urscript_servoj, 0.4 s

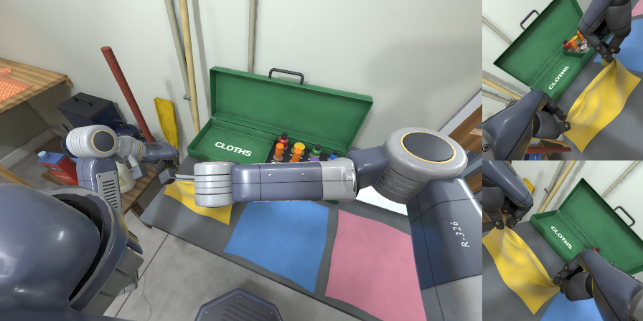R joints -18 90 -96 93 52 -89 98, 359 179 112, 0 0 -100, 97 26 0, 0, tips 15 51 119, 24 46 124, 5 36 119, -10 43 56, -22 42 51. L joints 84 26 -41 119 53 -107 -32, 358 360 98, 0 0 -100, -94 35 0, 0, tips 15 -39 125, 17 -52 126, 7 -45 62, -10 -43 56, -22 -42 51. Torso joints 611. Base. Head 22 50. Camera 104 31 588, 59 24 -77, 38 -93 0
servoj([-0.3056, 1.5627, -1.6761, 1.6175, 0.9106, -1.5452, 1.7062]) # right
rq_move(255) # right
set_thumb([0.015, 0.051, 0.119]) # right
set_index([0.024, 0.046, 0.124]) # right
set_middle([0.005, 0.036, 0.119]) # right
set_ring([-0.010, 0.043, 0.056]) # right
set_little([-0.022, 0.042, 0.051]) # right
servoj([1.4699, 0.4572, -0.7173, 2.0767, 0.9226, -1.8738, -0.5665]) # left
rq_move(255) # left
set_thumb([0.015, -0.039, 0.125]) # left
set_index([0.017, -0.052, 0.126]) # left
set_middle([0.007, -0.045, 0.062]) # left
set_ring([-0.010, -0.043, 0.056]) # left
set_little([-0.022, -0.042, 0.051]) # left
set_torso([0.611])
set_base([0.000, 0.000, 0.0000])
set_head([0.3855, 0.8723])

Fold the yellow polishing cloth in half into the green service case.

servoj([-0.3034, 1.6015, -1.6284, 1.6217, 0.9523, -1.5810, 1.6770]) # right
set_thumb([0.019, 0.069, 0.109]) # right
set_index([0.017, 0.030, 0.116]) # right
set_middle([0.004, 0.031, 0.116]) # right
set_ring([-0.010, 0.044, 0.056]) # right
servoj([1.4750, 0.6132, -0.7322, 2.0871, 1.0559, -1.8923, -0.4201]) # left
set_thumb([0.018, -0.069, 0.113]) # left
set_index([0.022, -0.023, 0.111]) # left
set_ring([-0.011, -0.042, 0.056]) # left
set_base([0.000, 0.000, -0.0002])
